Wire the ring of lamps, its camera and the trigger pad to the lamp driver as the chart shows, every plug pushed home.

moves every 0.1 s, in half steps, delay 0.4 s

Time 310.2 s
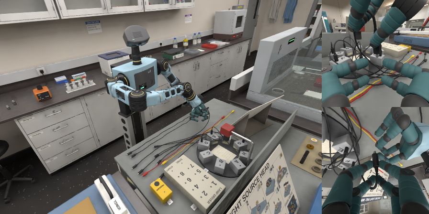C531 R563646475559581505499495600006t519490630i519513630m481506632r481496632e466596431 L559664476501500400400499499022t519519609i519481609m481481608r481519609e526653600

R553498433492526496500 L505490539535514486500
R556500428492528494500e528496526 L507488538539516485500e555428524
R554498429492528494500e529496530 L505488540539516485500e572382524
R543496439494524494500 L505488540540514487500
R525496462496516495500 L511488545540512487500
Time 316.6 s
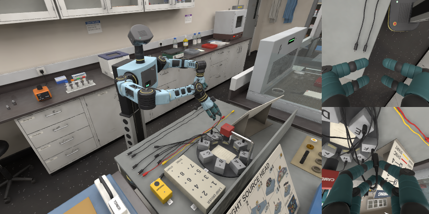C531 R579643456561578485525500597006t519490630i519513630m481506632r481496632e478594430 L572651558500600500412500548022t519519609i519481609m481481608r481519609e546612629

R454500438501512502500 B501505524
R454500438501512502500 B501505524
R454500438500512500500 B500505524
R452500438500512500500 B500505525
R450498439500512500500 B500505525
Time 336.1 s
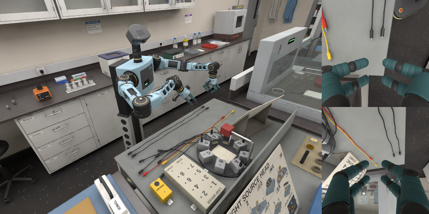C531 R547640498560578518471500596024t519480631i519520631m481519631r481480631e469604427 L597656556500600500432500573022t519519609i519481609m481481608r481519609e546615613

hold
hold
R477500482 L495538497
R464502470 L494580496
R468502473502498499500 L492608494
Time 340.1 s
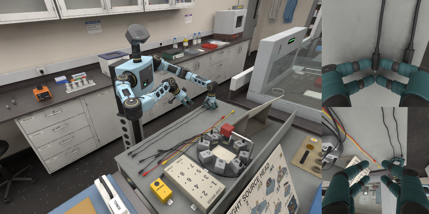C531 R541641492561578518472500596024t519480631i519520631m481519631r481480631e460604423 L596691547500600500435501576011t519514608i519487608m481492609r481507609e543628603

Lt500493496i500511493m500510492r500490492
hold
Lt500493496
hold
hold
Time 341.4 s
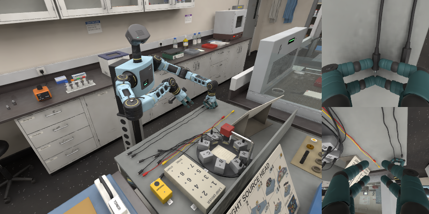C531 R541641492561578518472500596024t519480631i519520631m481519631r481480631e460604423 L596689547500600500435501576007t519512608i519489608m481495607r481505607e543627604

L479466482463480510500
L478468478461478511500
L477470476462478513500
L476472474462478513500
L474474473462480513500
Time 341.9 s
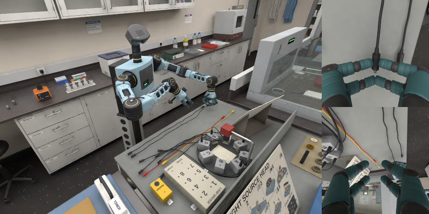C531 R541641492561578518472500596024t519480631i519520631m481519631r481480631e460604423 L593681544496598482427510568007t519512608i519489608m481495607r481505607e542626610

L474474473461480511500
L473474471460480512500
L473474471460478512500
L475474470462478513500
L475474470462478513500
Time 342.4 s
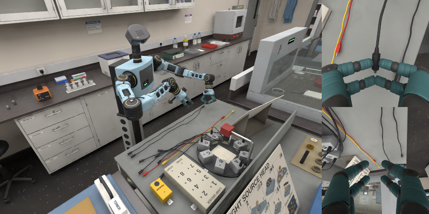C531 R541641492561578518472500596024t519480631i519520631m481519631r481480631e460604423 L588675538494588453416520550007t519512608i519489608m481495607r481505607e538630618

L472474467461480511500
L466478463461480511500
L462482456461480511500
L457486449461480511500
L453490442461478511500
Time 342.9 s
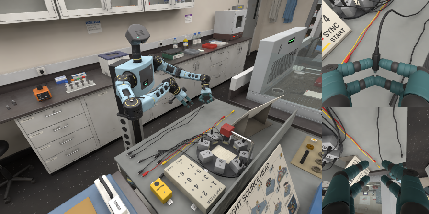C531 R541641492561578518472500596024t519480631i519520631m481519631r481480631e460604423 L583668531497570429407524528007t519512608i519489608m481495607r481505607e531634625

L450492439461478511500e461538492
L447492438461478511500
L447492436461480511500
L447492436461480511500
L448490435461480511500
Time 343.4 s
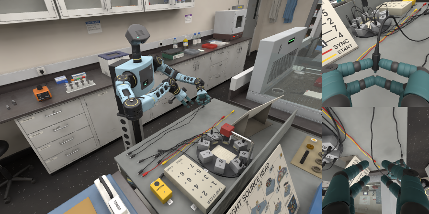C531 R541641492561578518472500596024t519480631i519520631m481519631r481480631e460604423 L575664519505546411402521505007t519512608i519489608m481495607r481505607e523641627

L449490437463480510500
L450492441465480510500
L454494444473484509500
L458496451481488506500
L473496469489494504500
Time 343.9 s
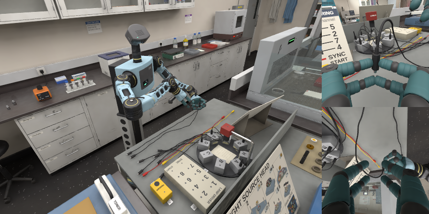C531 R541641492561578518472500596024t519480631i519520631m481519631r481480631e460604423 L565662504518519403402511484007t519512608i519489608m481495607r481505607e513651622

hold
hold
L498498501
hold
hold
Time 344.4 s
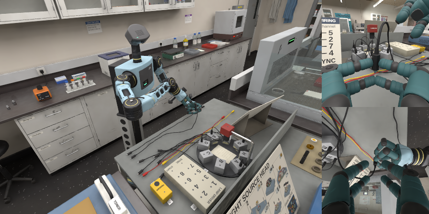C531 R541641492561578518472500596024t519480631i519520631m481519631r481480631e460604423 L556660492528501404404500472007t519512608i519489608m481495607r481505607e503659612

hold
hold
hold
hold
hold
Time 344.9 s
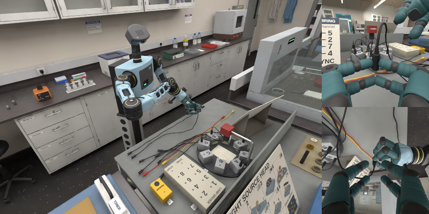C531 R541641492561578518472500596024t519480631i519520631m481519631r481480631e460604423 L555660492528501404404500472007t519512608i519489608m481495607r481505607e503659612

hold
hold
R516508503506500500500
R533518504513500500500
R544524506517500501500
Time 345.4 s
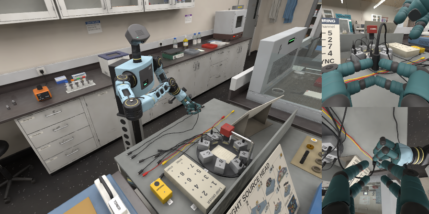C531 R541641492561578518472500596024t519480631i519520631m481519631r481480631e460604423 L555660492528501404404500472007t519512608i519489608m481495607r481505607e503659612

R544522506516500499500
R540520506512500498500
R534518507510500499500
R528514507
R524512509
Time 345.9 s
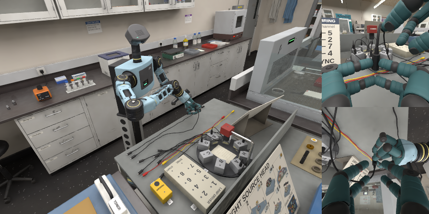C531 R547644493560576524472493596024t519480631i519520631m481519631r481480631e461606424 L555660492528501404404500472007t519512608i519489608m481495607r481505607e503659612

R522510507
R520510508
R513506506
hold
hold
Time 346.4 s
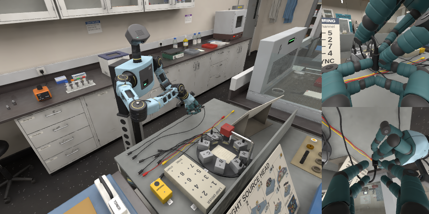C531 R555648495560575528472487595024t519480631i519520631m481519631r481480631e465609427 L555660492528501404404500472007t519512608i519489608m481495607r481505607e503659612

hold
hold
hold
hold
hold
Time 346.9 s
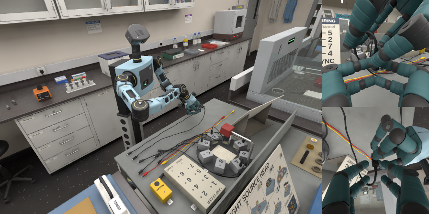C531 R557649495560575528472487595024t519480631i519520631m481519631r481480631e468610428 L555660492528501404404500472007t519512608i519489608m481495607r481505607e503659612

Rt500505500i500495500m500494500r500505500
hold
Rt500505500i500495500m500494500r500505500
Rt500505500i500494500m500494500r500505500
Rt500505500i500495500m500494500r500505500
Rt500505500i500494500m500494500r500505500
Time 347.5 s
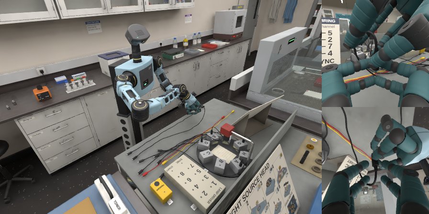C531 R557649495560575528472487595022t519481631i519519631m481519631r481481631e468610428 L555660492528501404404500472007t519512608i519489608m481495607r481505607e503659612

Rt500500499i500500499m500494500r500505500
Rt500499499m500494500r500505500
Rm500494500r500506500
Rm500494500r500506500
Rm500495499r500507499
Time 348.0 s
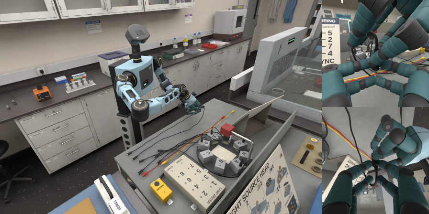C531 R557649495560575528472487595010t519487632i519514632m481509631r481488631e468610428 L555660492528501404404500472007t519512608i519489608m481495607r481505607e503659612

Rr500508499
Rt500509496i500485494m500482490r500518490
Rt500519491i500470484m500468478r500532479
Rt500526485i500462473m500459465r500540466
Ri500463474r500539467
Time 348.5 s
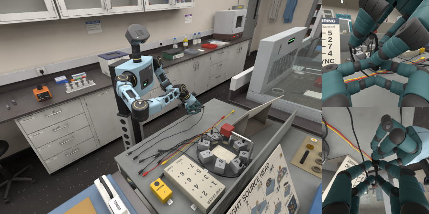C531 R557649495560575528472487595012t519486631i519515631m481505633r481492633e468610428 L555660492528501404404500472007t519512608i519489608m481495607r481505607e503659612

hold
hold
hold
R496498501
R496496501
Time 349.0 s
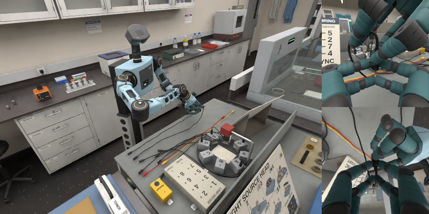C531 R557649495560575528472487595006t519489629i519511630m481504632r481495632e468610428 L555660492528501404404500472007t519512608i519489608m481495607r481505607e503659612

hold
R496496501
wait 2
Lt500497498i500506496m500505497r500495497
Lt500499500i500499500m500499500r500499500
Lt500502500i500498500m500498500r500502500
Lt500504500i500496500m500496500r500504500
Lt500507500i500493500m500490500r500511500
Lt500508501m500490501r500511501
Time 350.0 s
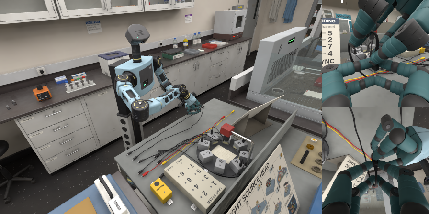C531 R557649495561575528472487595006t519489629i519511630m481504632r481495632e468610428 L555660492528501404404500472007t519513608i519489608m481494607r481505607e503659612

Lt500505501i500496501m500492501r500509501
Lt500499501
hold
hold
Lm500499500
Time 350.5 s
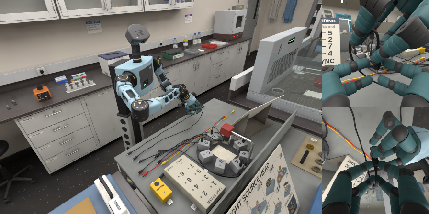C531 R557649495560575528472487595006t519489629i519511630m481504632r481495632e468610428 L555660492528501404404500472021t519520608i519482608m481485608r481514608e503659612

hold
R496496501 L499502503
R496494501 L497506503
R498488501 L497512505
R499486503 L495516510
R499482503 L494514519
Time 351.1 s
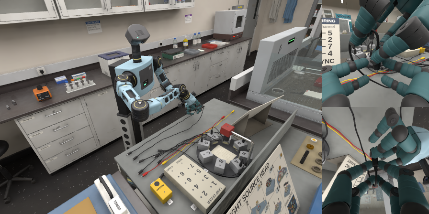C531 R557649495560575528472487595006t519489629i519511630m481504632r481495632e468610428 L555660492528501404404500472022t519519609i519481609m481481609r481519609e503659612

R499482503 L489510531
R498480501 L485504549
R498480501 L481498568
R496478487500502500500 L486496572507504496500e491476566
R493478462498508501500 L502496561518510492500
